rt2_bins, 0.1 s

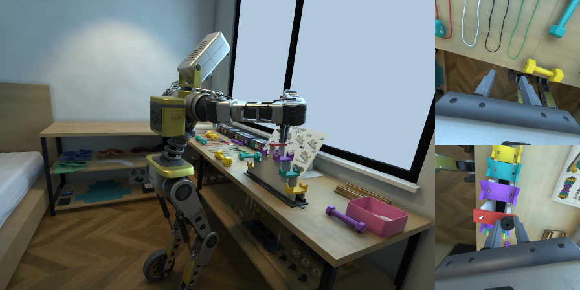R 405 -307 249, 0 0 -100, 98 19 0, 26. L 420 270 211, 0 0 -100, -14 -99 0, 52. Base. Camera -482 -937 471, 59 77 -25, 80 -59 8

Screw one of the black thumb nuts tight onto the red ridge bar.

0 128 128 128 128 129 86 255 128 128 128 128 128 128 135 128 128 128
